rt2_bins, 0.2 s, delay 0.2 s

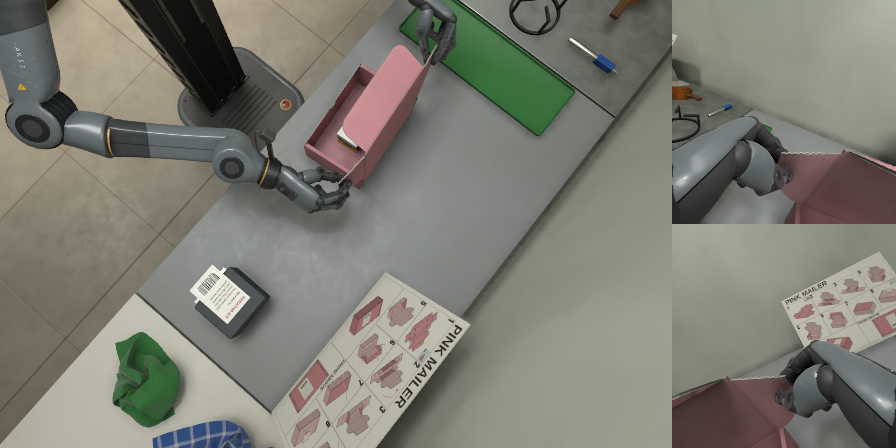R 638 -135 179, 39 80 -46, 90 -44 0, 0, tips 17 43 123, 24 56 124, 6 60 124, -14 43 56. L 609 198 177, 46 -64 -61, -81 -58 0, 0, tips 16 -41 123, 24 -53 125, 6 -59 124, -13 -41 57. Base. Camera 755 -300 1011, -8 11 -99, 77 64 1

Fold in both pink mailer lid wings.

0 126 128 129 128 128 105 255 128 128 128 128 128 128 128 128 128 128 128 128 128 126 129 128 128 149 254 128 128 128 128 128 128 128 128 128 128 128 128 128 128 128
